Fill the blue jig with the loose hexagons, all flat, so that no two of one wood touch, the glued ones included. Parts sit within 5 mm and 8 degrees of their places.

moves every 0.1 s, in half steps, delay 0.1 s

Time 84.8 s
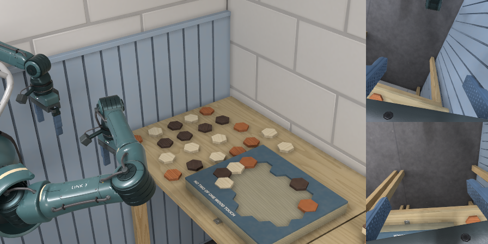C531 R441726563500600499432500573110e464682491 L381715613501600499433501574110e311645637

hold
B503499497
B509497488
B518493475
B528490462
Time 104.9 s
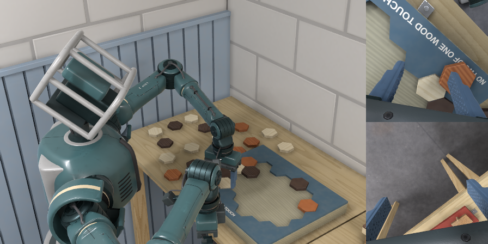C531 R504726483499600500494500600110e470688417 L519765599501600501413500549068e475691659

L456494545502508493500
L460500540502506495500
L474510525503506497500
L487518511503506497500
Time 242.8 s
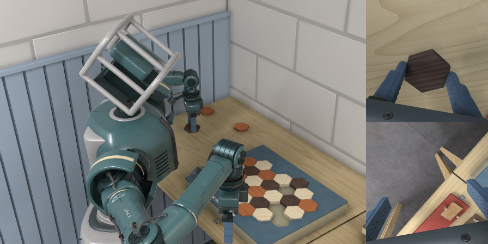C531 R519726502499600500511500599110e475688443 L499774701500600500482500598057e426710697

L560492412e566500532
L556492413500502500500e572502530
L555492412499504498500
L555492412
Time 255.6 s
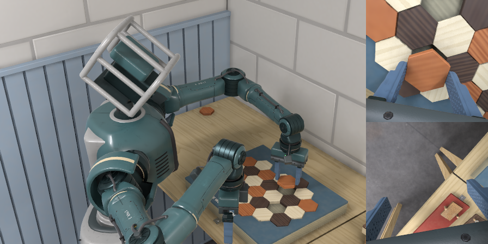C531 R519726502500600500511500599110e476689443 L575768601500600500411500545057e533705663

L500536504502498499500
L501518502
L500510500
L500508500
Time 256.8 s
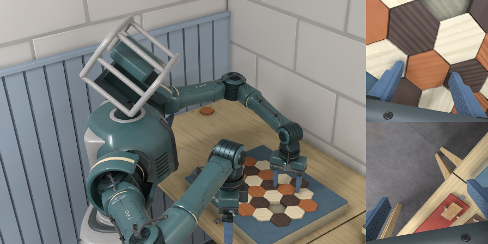C531 R519726502499600500511500599110e476689443 L574774602500600500410500544068e533707663

L487474537500496500500
L476484563500490500500
L467494584500486500500e454492574
L463500596500484500500e443492578
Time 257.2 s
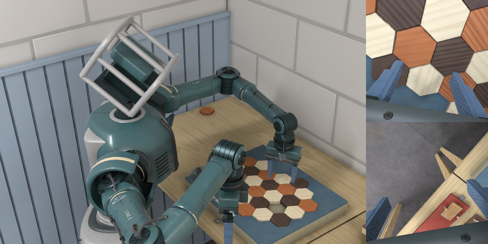C531 R519726502499600500511500599110e476689443 L570770614500600500408500538068e526705675

L462502599500482500500e436498577
L460504600500480500500e430500573
L459504598501480502500e427500565
L461502597501482502500e424500558
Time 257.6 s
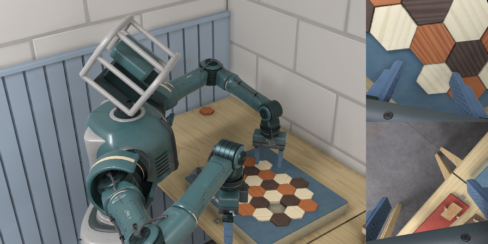C531 R519726502499600500511500599110e476689443 L561770636500600500403500524068e511705691

L462502599500482500500
L462502599500482500500
L462502599501482502500
L460504600501482502500
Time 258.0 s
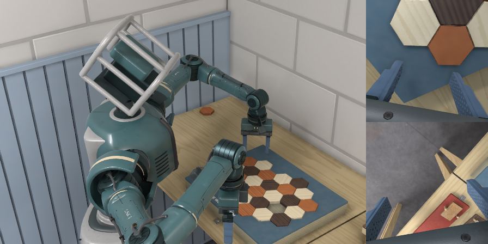C531 R519726502499600500511500599110e476689443 L553771658500600500401500511068e492706701

L460504600501480502500
L461502597502480499500
L463502596502482499500
L462504599500482500500
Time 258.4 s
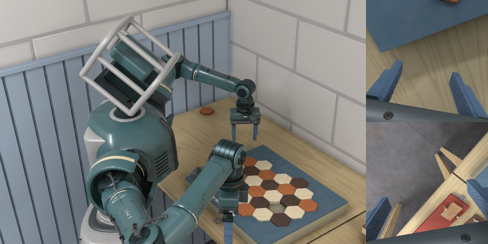C531 R519726502499600500511500599110e476689443 L544771680501600500400501496068e474706706

L462504599501482502500e435504504
L460502600501482502500e442504501
L461502597500482500500e448502499
L461502597500482500500e455504496
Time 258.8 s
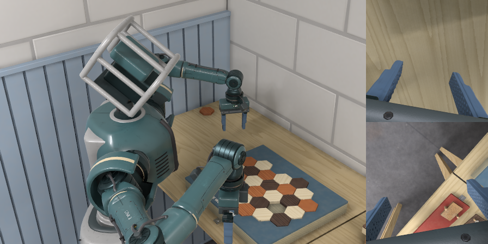C531 R519726502499600500511500599110e476689443 L535772702500600500402500482068e461706707

L462504599502480499500
L462504599502480499500
L461504597501482502500
L462502599501482502500
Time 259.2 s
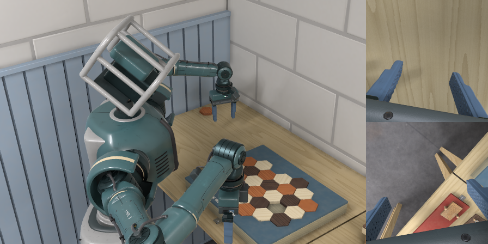C531 R519726502500600500511500599110e476689443 L527773724500600500405500468068e455706706

L462502599502482499500
L462502599502482499500
L461502597500482500500e513508499
L464506594500482500500
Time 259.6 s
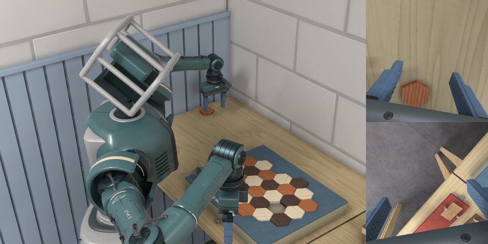C531 R519726502500600500511500599110e476689443 L518773745500600499411500455068e456707706

L468514583503484501500
L474522566503488501500
L486526540
L494524517
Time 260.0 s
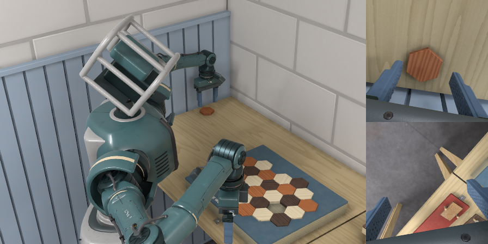C531 R519726502499600500511500599110e476689443 L512778760500600500415500447068e462707707

L498516505
hold
hold
hold
L502516499
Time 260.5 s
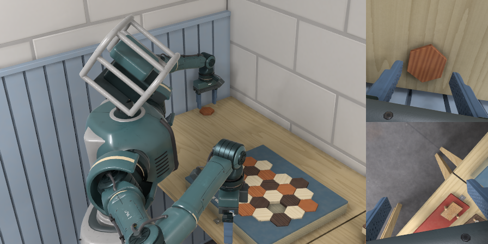C531 R519726502499600500511500599110e476689443 L512780760500600500415500448068e463707707

L503532501500498500500
L503532501
L502522499
hold
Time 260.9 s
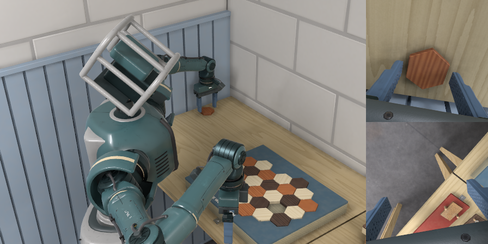C531 R519726502499600500511500599110e476689443 L513786761500600500415500447068e466707706

L500502500
hold
L500500500500500500482
hold
hold
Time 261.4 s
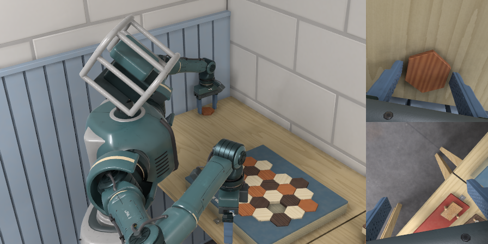C531 R519726502499600500511500599110e476689443 L513786760500600500415500447063e466707706

hold
hold
hold
L500492500
L501476497500500500490
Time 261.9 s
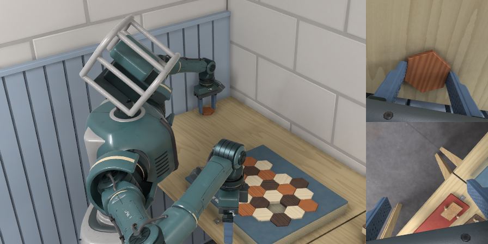C531 R519726502499600500511500599110e476689443 L513786760500600500415500447057e466707706

L506464483500504500500
L512458459500512500500
L519462434500522500500
L523474416500528500500
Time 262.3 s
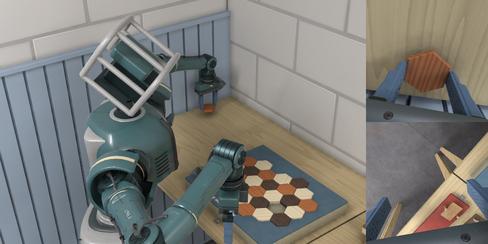C531 R519726502499600500511500599110e476689443 L514778754500600501412501452057e458707706

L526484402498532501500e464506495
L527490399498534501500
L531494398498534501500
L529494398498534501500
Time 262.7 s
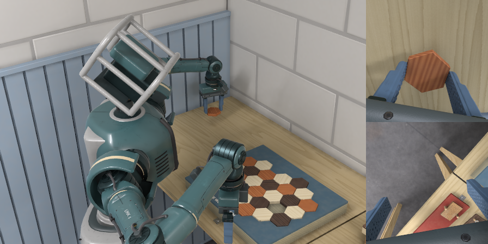C531 R519726502499600500511500599110e476689443 L520775733500600501403500475057e452707706

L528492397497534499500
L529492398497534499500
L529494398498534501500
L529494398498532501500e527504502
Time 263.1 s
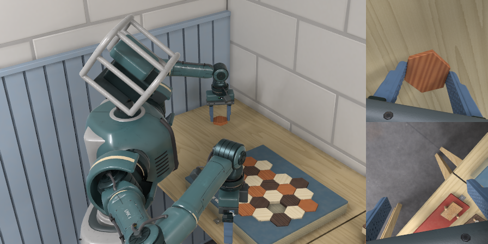C531 R519726502499600500511500599110e476689443 L526773711501600501400501501049e453706706

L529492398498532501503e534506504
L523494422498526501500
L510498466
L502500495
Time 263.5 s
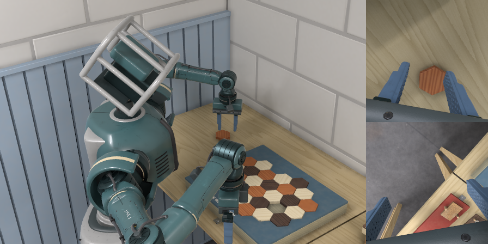C531 R519726502499600500511500599110e476689443 L532772692500600500402500522050e459706706

hold
L500500504500498500518
L495504515500496500500
L490506530500492500500
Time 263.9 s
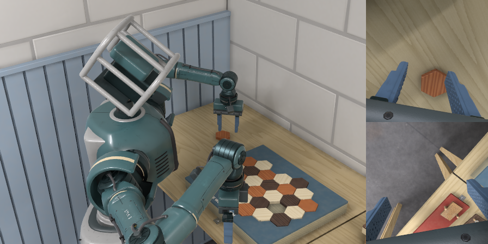C531 R519726502499600500511500599110e476689443 L531772693500600500402500521064e458706706

L486510546500488500500
L485514553500486500500
L484520552500484500500
L486524542500484500500
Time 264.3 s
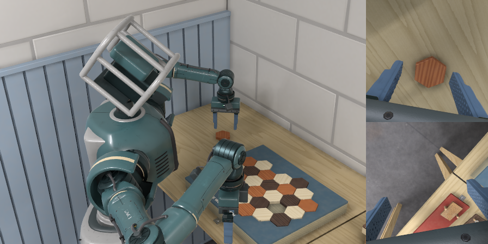C531 R519726502499600500511500599110e476689443 L528774703500600500401500511068e455706706

L492524523500488500500
L497518508502492499500
L500508500
hold
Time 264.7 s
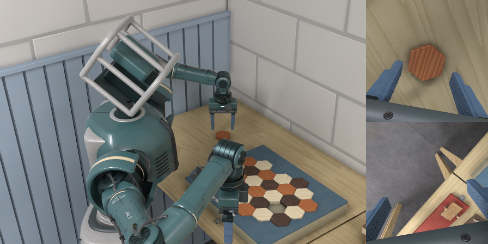C531 R519726502499600500511500599110e476689443 L527779708500600500400500503068e454706706

hold
L502522499
L503542501
L501538502
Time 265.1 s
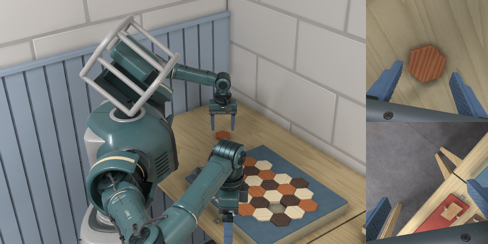C531 R519726502499600500511500599110e476689443 L527782707500600500400500503068e456706706

L498524501
L499510498
L502504499
hold
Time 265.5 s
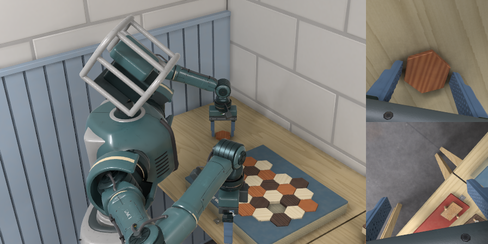C531 R519726502499600500511500599110e476689443 L527786708500600500400500503068e457706706

L500500500500500500482
hold
hold
hold
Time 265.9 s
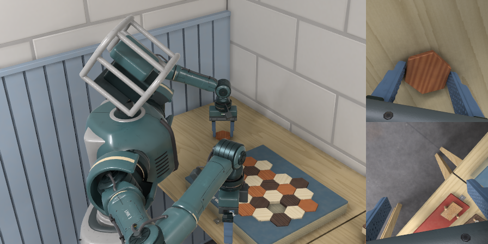C531 R519726502499600500511500599110e476689443 L527787708500600500400500503058e457706706

L500496500
L500482500
L502466495500500500490e488506496
L506452478498508501500
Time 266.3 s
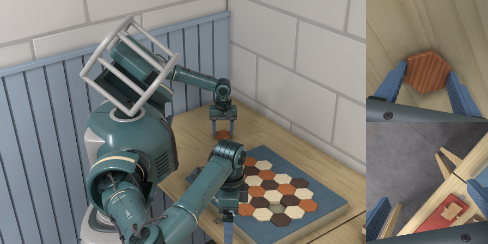C531 R519726502499600500511500599110e476689443 L527784708500600500400500503057e456706706

L513442456498518501500
L520450430500526500500
L526466408500532500500
L529480398500534500500
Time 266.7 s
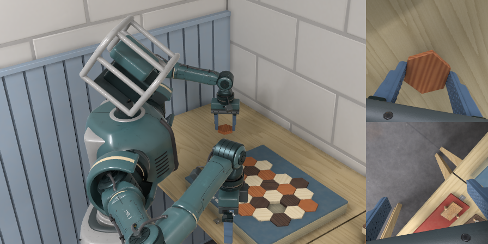C531 R519726502499600500511500599110e476689443 L530773696500600500402500518057e459706706

L530488396500534500500
L529492398498534501500
L530492396498534501500
L529492394500534500500
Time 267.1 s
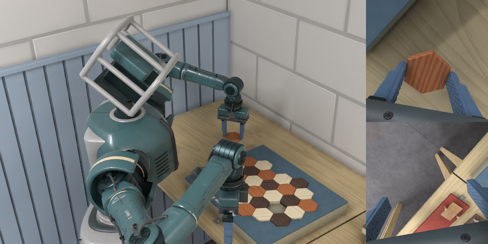C531 R519726502499600500511500599110e476689443 L537770673500600500410500543057e473706706

L530492396500534500500
L530492396498536501500
Re500500500 L530492396498534501500e593492468
L530490396499534498500
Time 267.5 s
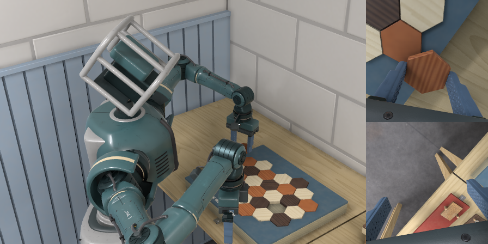C531 R519726502499600500511501599110e476689443 L543769650500600500425500566057e493706701

L531490398499534498500
L528494397500534500500
L530492396500534500500
L530492396498534501500e582492429
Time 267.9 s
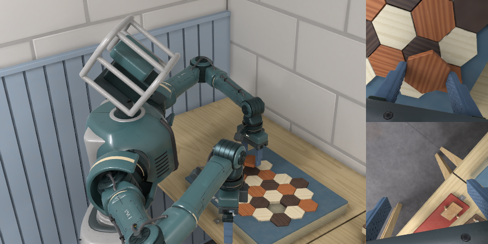C531 R519726502499600500511501599110e476689443 L550767627500600501444500583057e514705688

L528492397498534501500e577492422
L528490397499534498500e569496419
L530492396499536498500e562494413
L530492396500534500500
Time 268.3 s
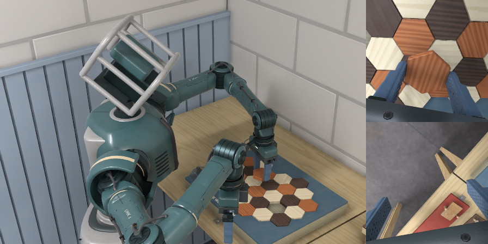C531 R519726502499600500511501599110e476689443 L556765604500600500468500595057e529703670

L529492398500532500500
L525496411499528498500
L521504427497522499500
L512514454498512501500
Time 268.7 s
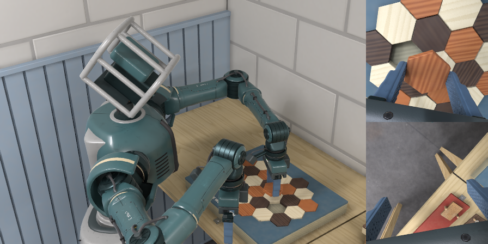C531 R519726502499600500511501599110e476690444 L562764583500600500490500600057e538704651

L506520478500504500500
L502514493
hold
hold
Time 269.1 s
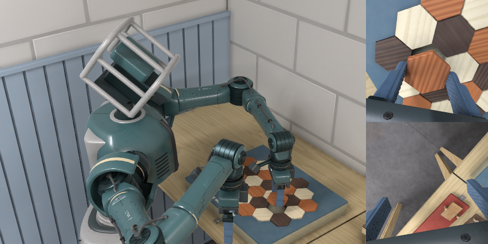C531 R519726502499600500510500599110e476690444 L563767578500600500494500600057e539705648

L501500502
hold
hold
L500522500
L501540502
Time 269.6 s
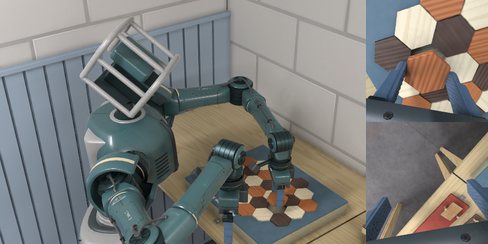C531 R519726502499600500511500599110e476690444 L563767578500600500494500600057e539706648

L501536502e500510500
L500520500
L499510498
L500508500
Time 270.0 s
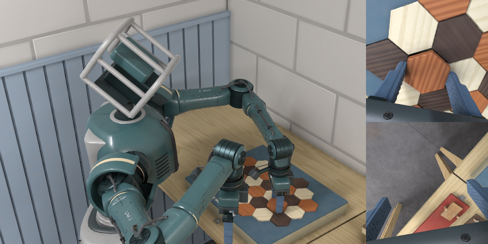C531 R519726502499600500511500599110e476690444 L563774579500600500494500600057e539708648

hold
hold
hold
L500500500500500500510
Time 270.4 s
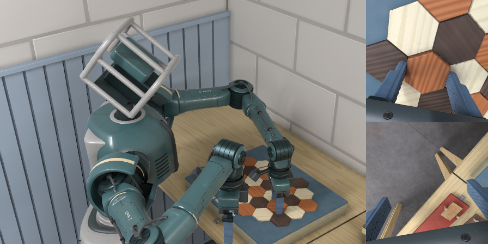C531 R519726502499600500511500599110e476690444 L563775579500600500494500600057e539709648

L500500500500500500506
hold
hold
L500492500500500500505
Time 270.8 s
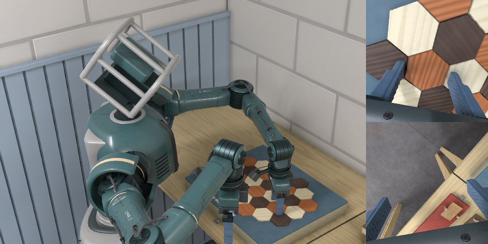C531 R519726502499600500511500599110e476690444 L563775579500600500494500600063e539709648

L500476500
L500456504
L498438512
L493434531
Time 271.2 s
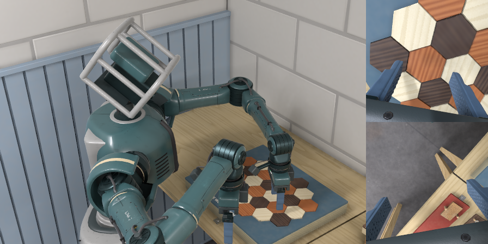C531 R519726502499600500511500599110e476690444 L563766580500600500494500600068e538705650

L486438557
L481456578
L478472592e460486584
L478486597e452488586
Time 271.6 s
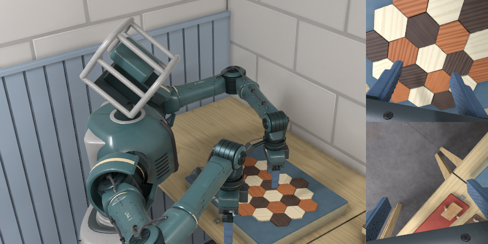C531 R519726502499600500511500599110e476690444 L559756596501600500494500600068e532700665

L476490598
L476490598
L478490597
L478492597
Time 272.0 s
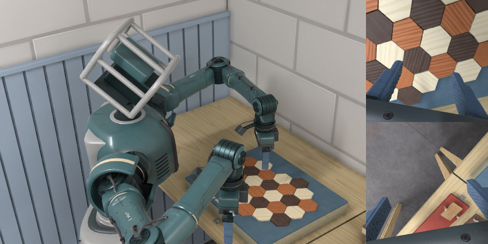C531 R519726502499600500511500599110e476690444 L554753617501600500494500600068e519700683

L477490599
L477490599501500502500
L478490597
L478490597
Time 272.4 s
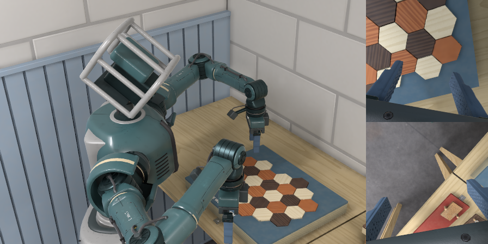C531 R519726502499600500511500599110e476690444 L549751639500600500494500600068e501702696

L478490597
L476490598
L476490598
L478492591
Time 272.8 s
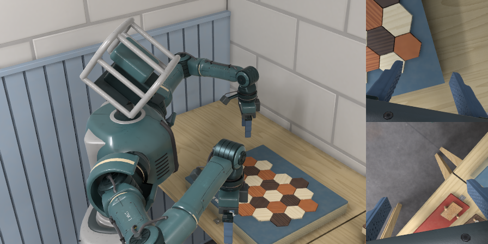C531 R519726502499600500511500599110e476690444 L544749660500600500494500600068e484705704

L481494578
L486494562
L492496544
L495498526
